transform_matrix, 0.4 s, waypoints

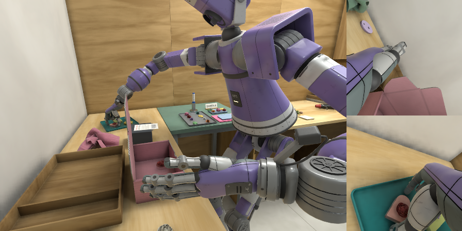R 510 -532 18, 0 0 -100, 71 -70 0, 44, tips 15 7 124, 15 87 125, 6 44 75, -10 40 67. L 441 290 218, 14 -97 18, -95 -7 32, 30, tips 55 -104 75, 27 -143 97, 4 -154 102, -18 -145 97. Base. Camera 592 578 387, -38 -87 -30, -91 41 -4
right matrix: 0.701 0.713 0.004 0.510 0.713 -0.701 0.001 -0.532 0.003 0.002 -1.000 0.018; gripper: 0.044; thumb: 0.015 0.007 0.124; index: 0.015 0.087 0.125; middle: 0.006 0.044 0.075; ring: -0.010 0.040 0.067
left matrix: 0.297 -0.945 0.136 0.441 0.212 -0.074 -0.974 0.290 0.931 0.318 0.179 0.218; gripper: 0.030; thumb: 0.055 -0.104 0.075; index: 0.027 -0.143 0.097; middle: 0.004 -0.154 0.102; ring: -0.018 -0.145 0.097
base: 0.000 0.000 0.000

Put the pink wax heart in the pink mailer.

right matrix: 0.700 0.714 0.001 0.509 0.714 -0.700 0.001 -0.532 0.002 0.000 -1.000 0.016; gripper: 0.016; thumb: 0.015 0.015 0.124; index: 0.015 0.074 0.125; middle: 0.006 0.043 0.075; ring: -0.010 0.040 0.066
left matrix: 0.297 -0.945 0.136 0.442 0.212 -0.074 -0.974 0.289 0.931 0.318 0.179 0.218; index: 0.027 -0.144 0.096; middle: 0.004 -0.153 0.102; ring: -0.017 -0.145 0.097
